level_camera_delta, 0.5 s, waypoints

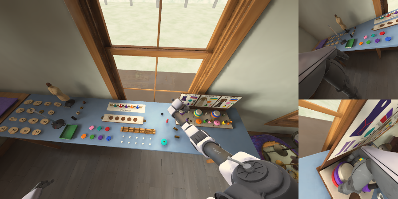R 317 856 488, -1 100 0, 93 1 37, 66, tips 15 5 124, 24 85 126, 5 86 125, -12 43 56, -28 40 50. L -482 669 -92, 0 100 0, 59 0 -81, 96, tips 15 12 123, 26 -105 124, 5 -106 125, -16 -106 122, -40 -102 103. Base. Camera 908, 0 81 59, 100 0 0

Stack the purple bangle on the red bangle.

R501505500500500500500t500499500i500501500m500501500r500500500l500500500 L500500500500500500500
